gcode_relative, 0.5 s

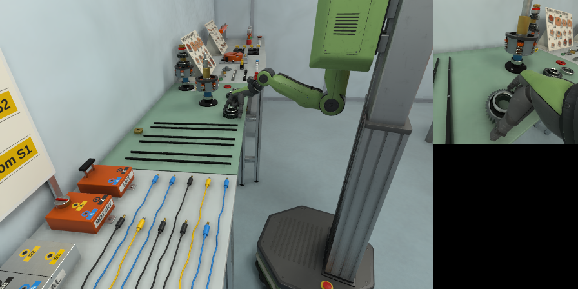R 465 -115 817, 23 41 -88, 87 -48 0, 69, tips 15 -10 124, 15 103 125, 7 44 74, -10 40 66. Base. Camera 16 907 1303, 40 -76 -51, -90 -44 -4

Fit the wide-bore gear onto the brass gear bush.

G91 G1 X0.0 Y0.0 Z0.0 A0.0 B0.0 C0.0 S38.6
M100 (thumb) 0.3 29.7 1.0
M100 (index) 0.8 -29.3 2.3
M100 (middle) 0.0 0.0 -2.6
M100 (ring) 0.0 -0.2 -1.2
